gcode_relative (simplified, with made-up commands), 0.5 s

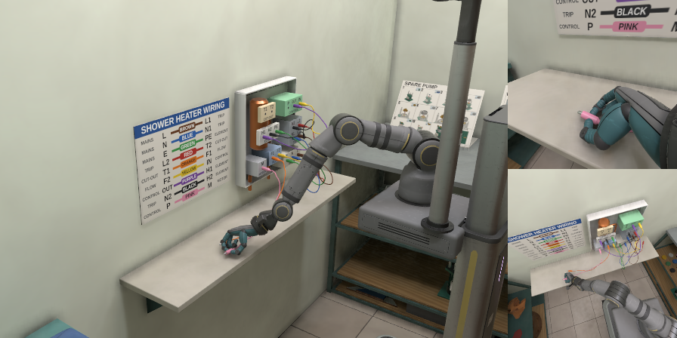R 453 477 8, -4 68 -73, 100 6 0, 3, tips 15 28 90, 15 48 92, 6 38 52. Base. Camera -478 1497 835, 59 -72 -37, -77 -63 1

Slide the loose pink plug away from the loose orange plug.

G91 G1 X-0.1 Y0.2 Z-4.7 A0.0 B0.0 C0.0 S0.0
